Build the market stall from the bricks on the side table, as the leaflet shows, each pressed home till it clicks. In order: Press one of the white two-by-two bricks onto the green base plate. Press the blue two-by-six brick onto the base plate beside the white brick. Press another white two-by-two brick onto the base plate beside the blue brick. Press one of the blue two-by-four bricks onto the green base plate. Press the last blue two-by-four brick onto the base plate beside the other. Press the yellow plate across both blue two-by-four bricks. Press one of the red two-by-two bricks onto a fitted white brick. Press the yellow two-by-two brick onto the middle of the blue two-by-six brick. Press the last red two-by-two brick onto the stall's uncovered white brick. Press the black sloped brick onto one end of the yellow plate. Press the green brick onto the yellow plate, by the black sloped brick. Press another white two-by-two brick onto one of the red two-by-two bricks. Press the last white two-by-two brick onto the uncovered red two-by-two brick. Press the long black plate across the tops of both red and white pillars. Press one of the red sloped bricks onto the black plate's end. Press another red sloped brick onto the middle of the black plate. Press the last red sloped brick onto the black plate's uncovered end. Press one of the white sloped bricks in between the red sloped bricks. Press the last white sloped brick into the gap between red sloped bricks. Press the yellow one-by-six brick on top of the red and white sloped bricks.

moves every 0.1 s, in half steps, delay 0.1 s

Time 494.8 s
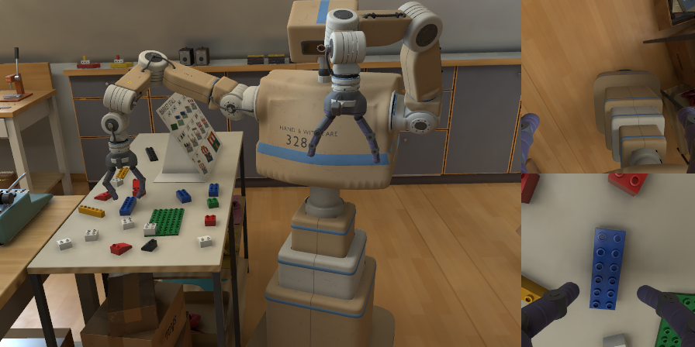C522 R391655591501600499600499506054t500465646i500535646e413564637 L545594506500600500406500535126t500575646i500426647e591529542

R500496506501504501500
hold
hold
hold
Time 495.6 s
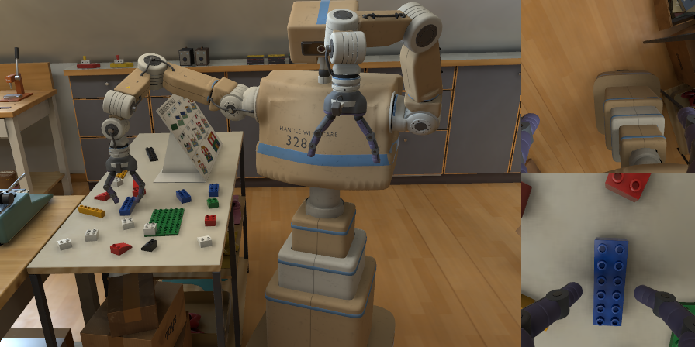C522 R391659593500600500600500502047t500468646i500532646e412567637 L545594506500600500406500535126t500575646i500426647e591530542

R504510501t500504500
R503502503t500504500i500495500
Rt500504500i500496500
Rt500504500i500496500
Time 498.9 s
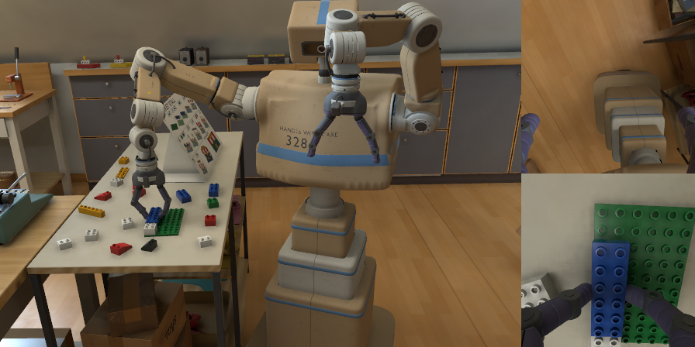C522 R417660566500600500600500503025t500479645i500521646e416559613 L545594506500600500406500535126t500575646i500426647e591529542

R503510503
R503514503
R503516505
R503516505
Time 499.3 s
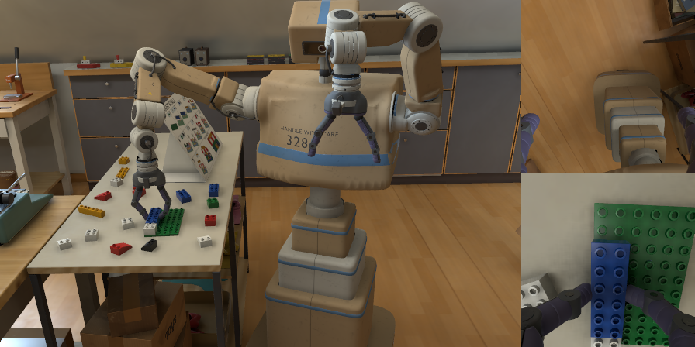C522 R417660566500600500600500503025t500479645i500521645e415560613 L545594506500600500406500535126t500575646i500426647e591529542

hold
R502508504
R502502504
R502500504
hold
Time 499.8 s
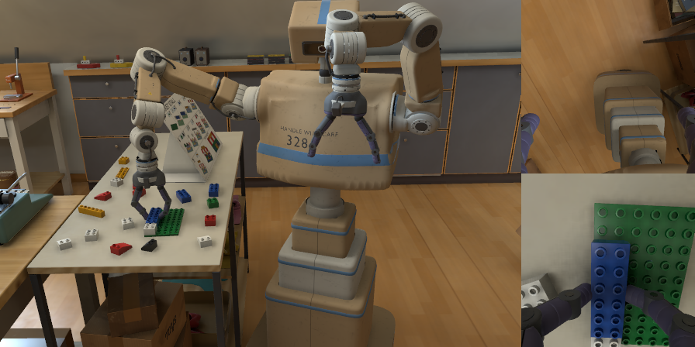C522 R417660566500600500600500504025t500479645i500521645e415560613 L545594506500600500406500535126t500575646i500426647e591530542

R503502503
hold
Rt500517494i500475490
R503498503t500506498i500491497
R503496503t500499500i500501500
R502496504t500497500i500503500
R503492503
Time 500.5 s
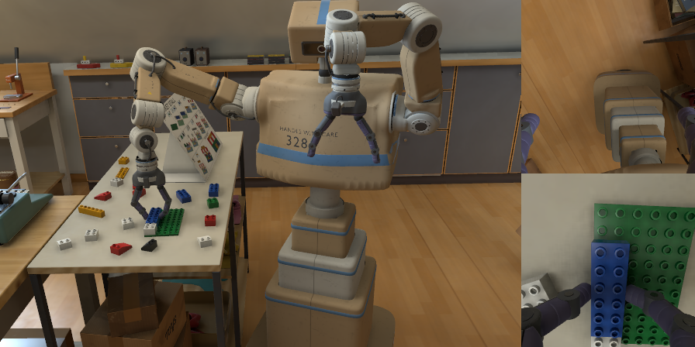C522 R417660566500600500600500503028t500478645i500522646e415559613 L545594506500600500406500535126t500575646i500426647e591530542

R503484503
R501476501
R503474500t500499500i500501500
R503476497t500498500i500502500
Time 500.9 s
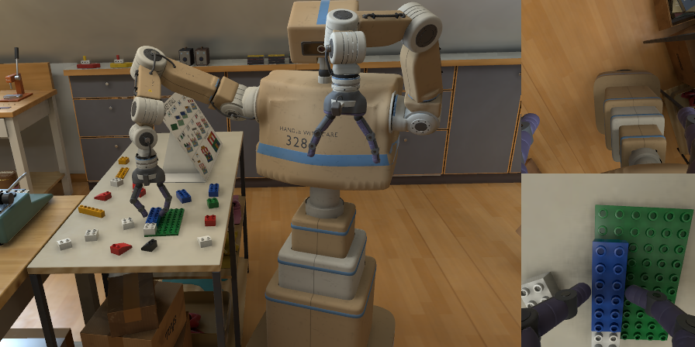C522 R417658567500600500600500503032t500476645i500524646e416558614 L545594506500600500406500535126t500575646i500426647e591529542

R503486500i500502501
Rt500498501
Ri500501501
hold
Rt500505500i500495500
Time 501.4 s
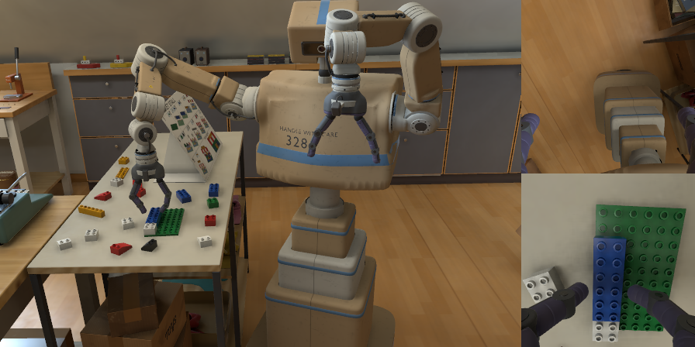C522 R417655566500600500600500504037t500473646i500526647e417557614 L545594506500600500406500535126t500575646i500426647e591529542

hold
Rt500506500i500495500
Rt500505500i500495500
R501496501t500505500i500495500
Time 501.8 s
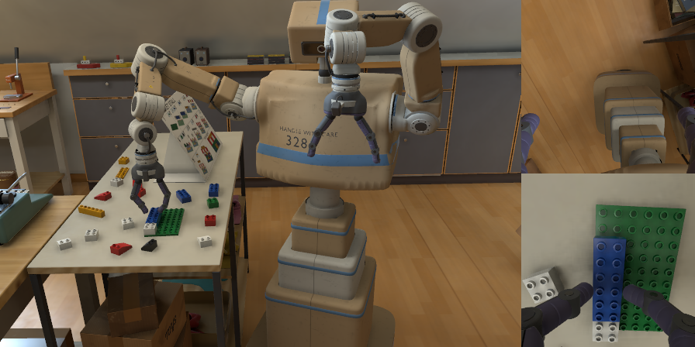C522 R417655566500600500600500503026t500479646i500521647e417557614 L545594506500600500406500535126t500575646i500426647e591529542

Rt500505500i500495500
Rt500505500i500495500
Rt500505500i500495500
Rt500505500i500495500
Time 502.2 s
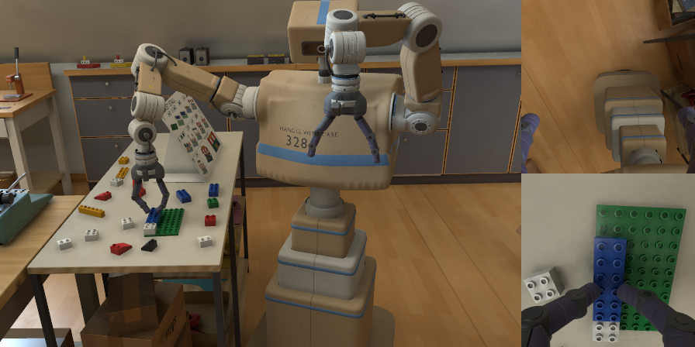C522 R417655566500600500600500503014t500485646i500516647e417557614 L545594506500600500406500535126t500575646i500426647e591529542

Rt500505500i500495500
Rt500505500i500495500
Rt500505500i500495500
R501498501t500505500i500495500
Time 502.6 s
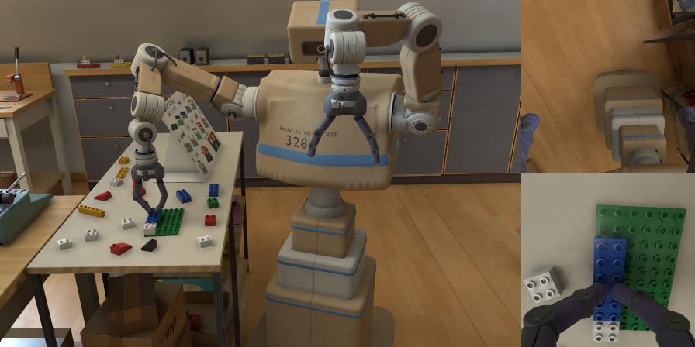C522 R417655566500600500600500504002t500491646i500510647e417557614 L545594506500600500406500535126t500575646i500426647e591529542

R501506501t500501499i500498499
R503512503t500507497i500489495
R503514503t500515492i500478488
R504518504t500522487i500468480
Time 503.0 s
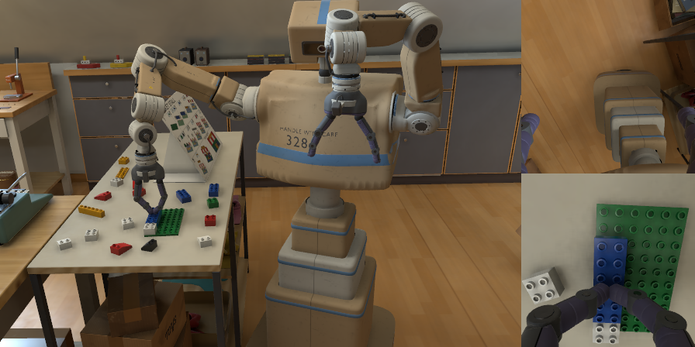C522 R417656566500600500600500503000t500494645i500507646e416557614 L545594506500600500406500535126t500575646i500426647e591529542

R507522504t500522488i500468480
R509526505
R509528505i500468480
R509532505
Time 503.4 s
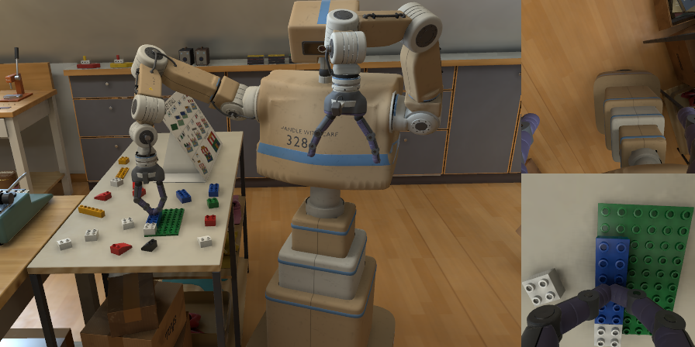C522 R416657566499600499600501503000t500496644i500506645e416558614 L545594506500600500406500535126t500575646i500426647e591530542

hold
hold
R509520505
R507510504
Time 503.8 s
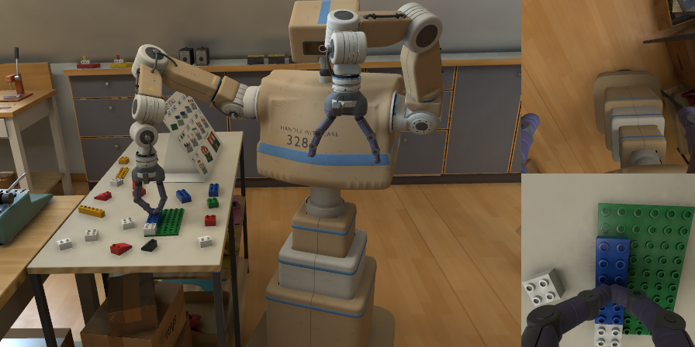C522 R416657566499600499600502503000t500497644i500506645e416558614 L545594506500600500406500535126t500575646i500426647e590530542

R506498503
R506490503
R506482503
R504478501
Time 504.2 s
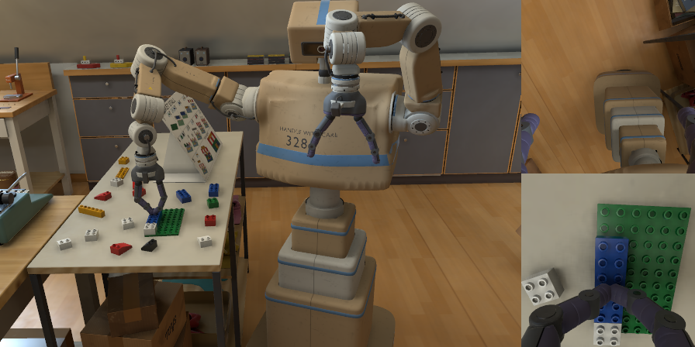C522 R417656566500600500600500503000t500497645i500507646e416557614 L545594506500600500406500535126t500575646i500426647e591530542

R503484503
hold
hold
hold
R488484522500504500500t500515490i500473483
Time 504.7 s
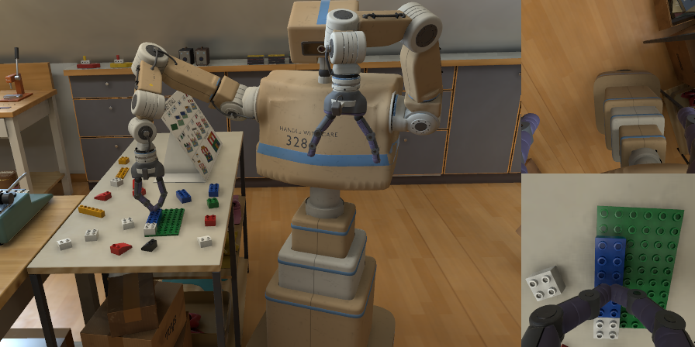C522 R417654567500600500600500504000t500497645i500507646e417556615 L545594506500600500406500535126t500575646i500426647e591529542

R471470547500508500500t500496498i500495495
R453464576499514501500t500476501i500521501
R440466597501520501500t500470502i500532502e496510591
R435478605501522501500t500473502e509500583
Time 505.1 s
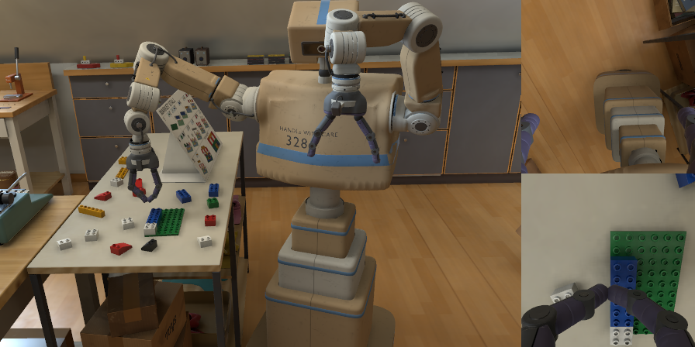C522 R410649576500600499600500497003t500489644i500508644e415557627 L545594506500600500406500535126t500575646i500426647e591529542

R434490610501522501500t500486500i500516500e515498576
R432496614501522501500e517504571
R432498611503520503500t500499500e517502556
R430498614503520503500
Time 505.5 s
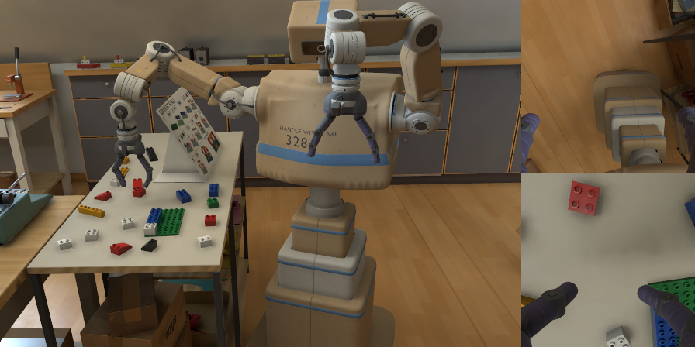C522 R396647599501600499598499482057t500463646i500536647e418558646 L545594506500600500406500535126t500575646i500426647e591529542

R430498614503522503500t500501500
R431506613503522503500i500499500
R432514608503520503500t500501500
R440522600501518501500
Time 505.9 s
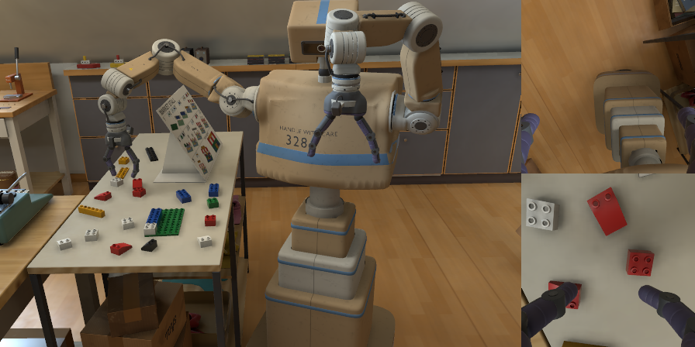C522 R380648622501600499594499466057t500463646i500537647e422558654 L545594506500600500406500535126t500575646i500426647e591529542

R449526586501516501500
R464524561502512504500
R478516537502508504500
R492504517
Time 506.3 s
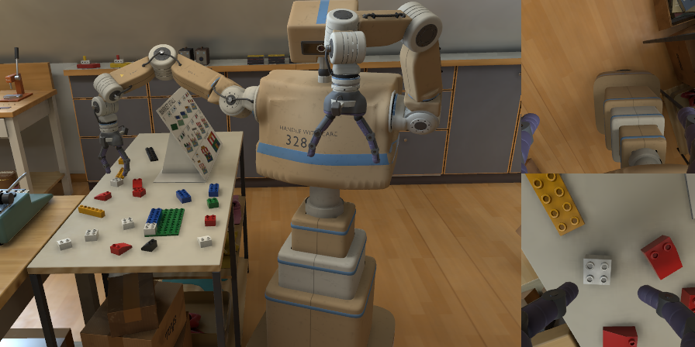C522 R369654640501600499590498456056t500464646i500536647e419563655 L545594506500600500406500535126t500575646i500426647e591529542

R499500507
hold
hold
hold
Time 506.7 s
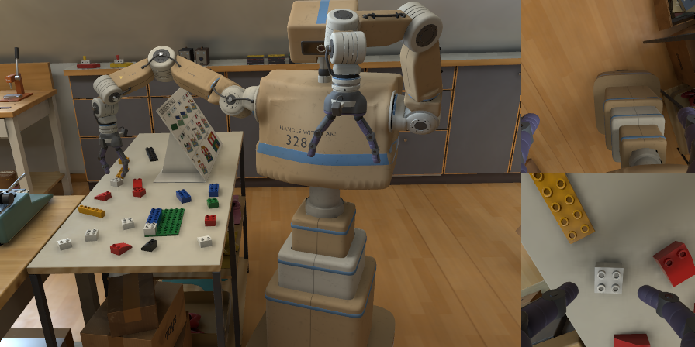C522 R368655642500600500589500454056t500464646i500536647e419564655 L545594506500600500406500535126t500575646i500426647e591529542

R503512500t500505500i500495500
R503528500
R503530503t500505500i500495500
R503522503t500505500i500495500
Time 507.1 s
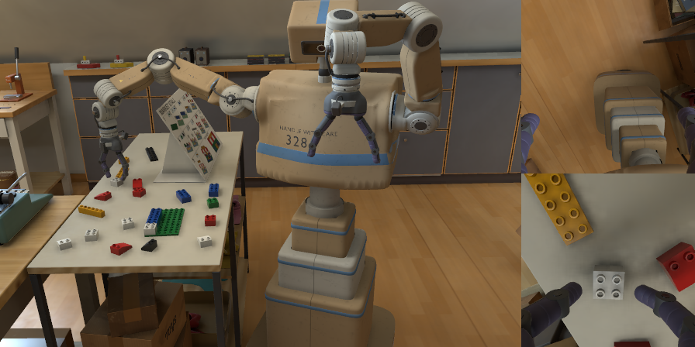C522 R368659642500600500589500454048t500468646i500532647e418566655 L545594506500600500406500535126t500575646i500426647e591529542

R503510500t500505500i500495500
R504502501t500505500i500495500
Rt500505500i500495500
Rt500505500i500495500
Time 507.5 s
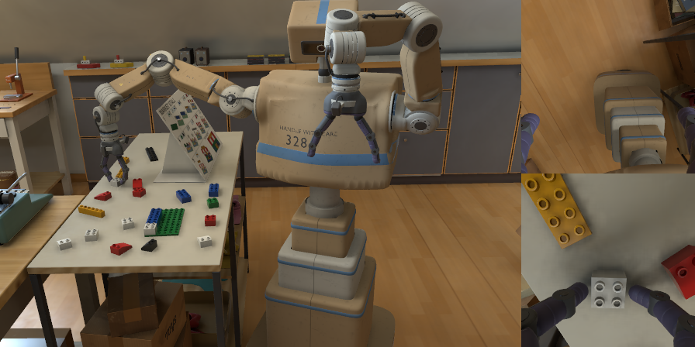C522 R368662642500600500589500454036t500474646i500527647e418568655 L545594506500600500406500535126t500575646i500426647e591529542

Rt500505500i500495500
Rt500505500i500495500
Rt500504499i500494498
Rt500512495i500481493
Rt500520491i500469486
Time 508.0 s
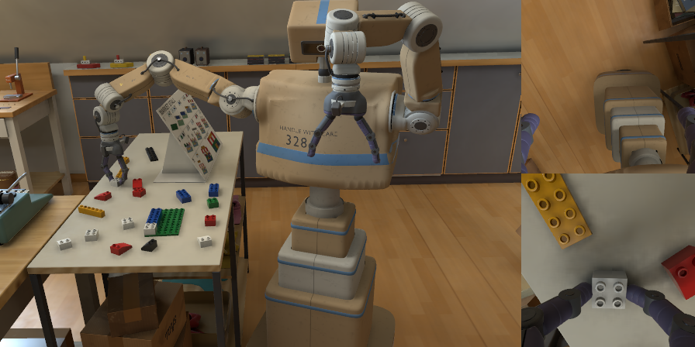C522 R368662642500600500589500454028t500478646i500523647e418568655 L545594506500600500406500535126t500575646i500426647e591529542

Rt500523490i500466484
R501494501i500466483
R503476500
R503456500i500466484
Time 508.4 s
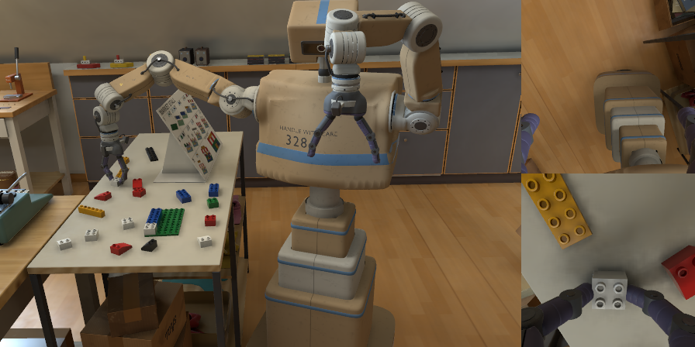C522 R368662642500600500589500454025t500480645i500522646e418568655 L545594506500600500406500535126t500575646i500426647e591529542

R504440501
R504436501
R504454501
R501478501
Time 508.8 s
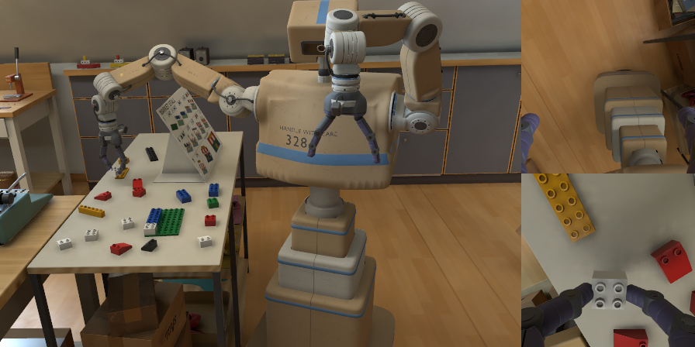C522 R368651642500600500589500454025t500480645i500521646e420562655 L545594506500600500406500535126t500575646i500426647e591529542

R501492501
hold
hold
hold
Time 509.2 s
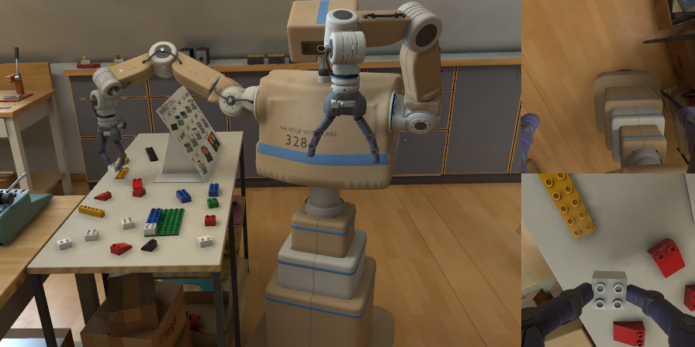C522 R368648642500600500589500454025t500480645i500521646e420560654 L545594506500600500406500535126t500575646i500426647e591529542

B498503503
B492510512
B483520525
B475530537
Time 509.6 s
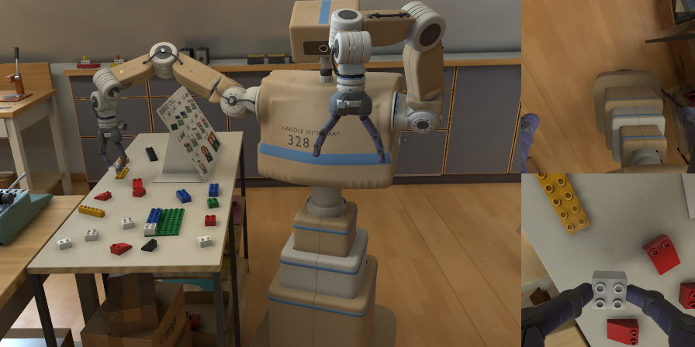C522 R370649638501600500590499457025t500480645i500521646e422560653 L550594507501600500406501533126t500575646i500426647e595529543

B469538546
B463544553
B461545556
B461545556
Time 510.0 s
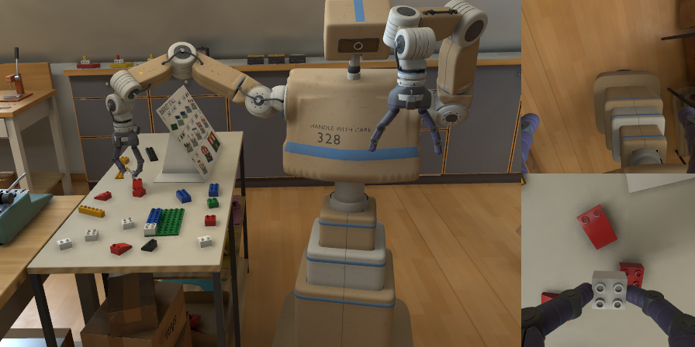C522 R390648620500600500596500470025t500480645i500521646e437560643 L587594517500600500402500519126t500575646i500426647e623529557

B465542551
B469538546
B476528535
B484519523
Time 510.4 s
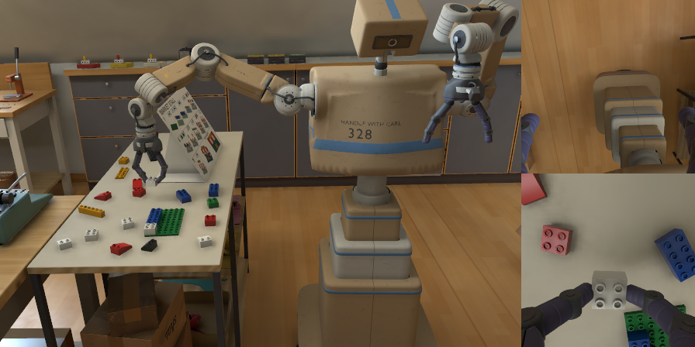C522 R411648605500600500599500485025t500480645i500521646e455560633 L621594532500600500400500504126t500575646i500426647e651529578

hold
hold
hold
hold
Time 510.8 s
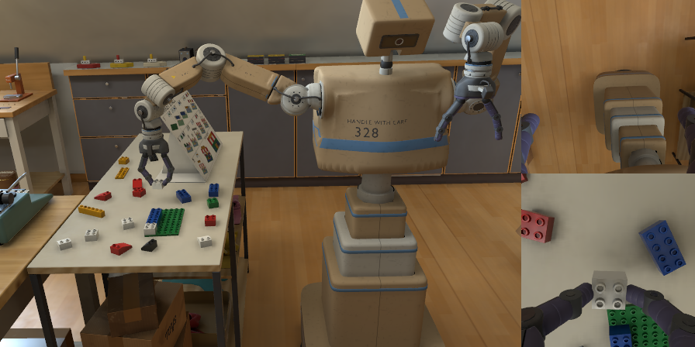C522 R414649602500600500599500487025t500480645i500521646e459561631 L626594535500600500400500501126t500575646i500426647e658530584

hold
hold
hold
hold
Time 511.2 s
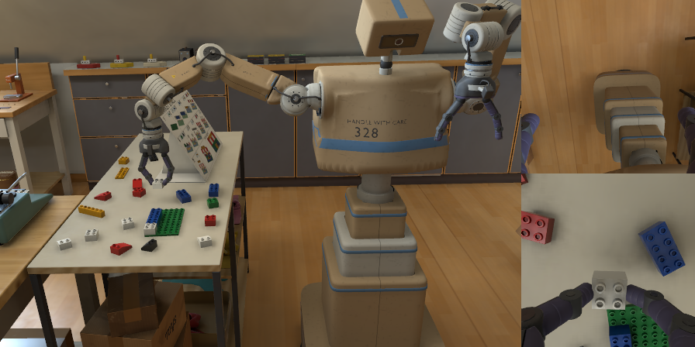C522 R414648603500600500599500487025t500480645i500521646e460560632 L627594535500600500400500501126t500575646i500426647e658529584

hold
hold
R505496480500494500500
R507498453500488500500
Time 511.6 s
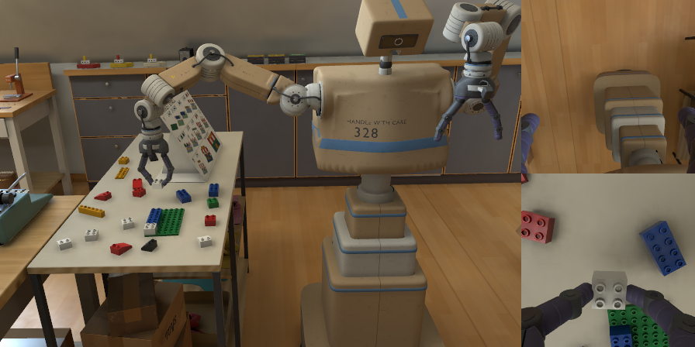C522 R414648602500600500599500488025t500480645i500521646e460560632 L627594535500600500400500501126t500575646i500426647e658529584

R512502430500484500500
R514508419500480500500
R511518437500484500500
R507526463499492501500
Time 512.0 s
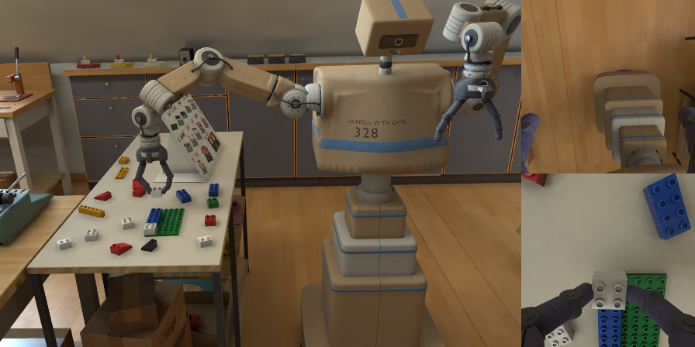C522 R416650587501600501600499501025t500480645i500521646e459562621 L627594535500600500400500502126t500575646i500426647e658529584

R503516484499496501500
hold
hold
R503496503497500500500
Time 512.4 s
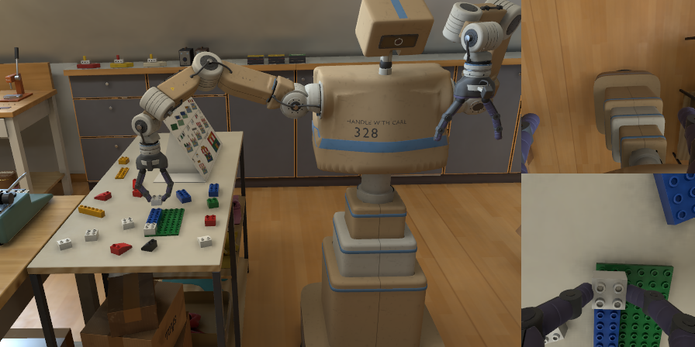C522 R416654583500600501600500503025t500480645i500521646e458564617 L627594535500600500400500502126t500575646i500426647e658529584

hold
hold
hold
R501502501
R501510501500502500500
